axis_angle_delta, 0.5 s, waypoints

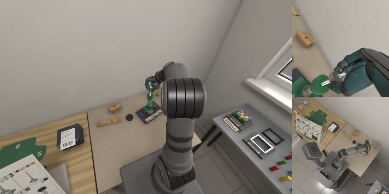R 486 -111 238, 1 4 -100, 94 35 2, 18, tips 12 23 104, 19 54 105, 3 53 105. Base. Camera 12 127 749, 62 -27 -74, -40 -92 0

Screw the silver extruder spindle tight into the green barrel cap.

position: -0.1 0.0 0.0; rotation: -0.01 0.00 -1.00 44.0; gripper: 0.3; thumb: 0.3 2.0 -0.7; index: -0.1 -1.4 -0.5; middle: 0.1 -0.6 -0.3
base: 0.0 0.0 0.0
